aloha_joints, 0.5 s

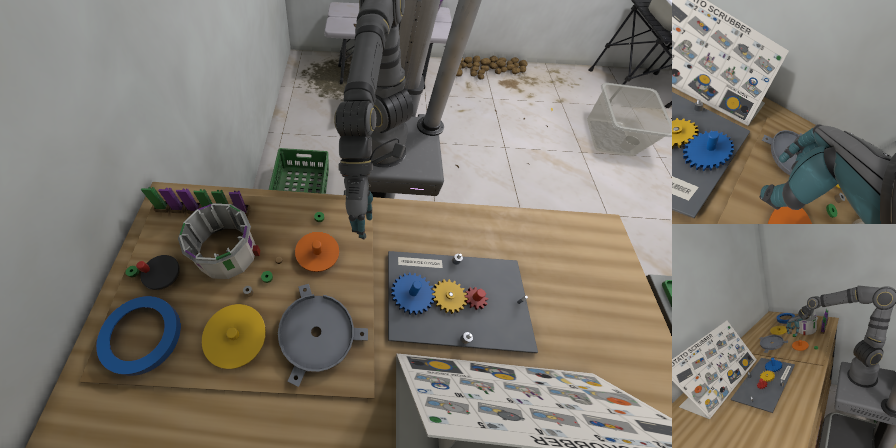R joints -39 -16 -50 118 2 35 2, 458 -52 1021, 6 26 -96, 98 -21 0, 23, tips 13 15 105, 13 63 105, 5 37 62. Torso joints 480. Base. Camera 830 -87 1621, -53 -4 -85, -8 100 0
[-0.689, -0.277, -0.876, 2.057, 0.032, 0.609, 0.042, 0.28, 0.013, 0.015, 0.105, 0.013, 0.063, 0.105, 0.005, 0.037, 0.062, 0.480, 0.000, 0.000, 0.000]

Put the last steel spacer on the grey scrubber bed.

[-0.513, -0.019, -0.911, 1.902, 0.017, 0.571, 0.326, 0.28, 0.014, 0.015, 0.105, 0.013, 0.063, 0.105, 0.005, 0.037, 0.062, 0.480, 0.000, 0.000, 0.000]
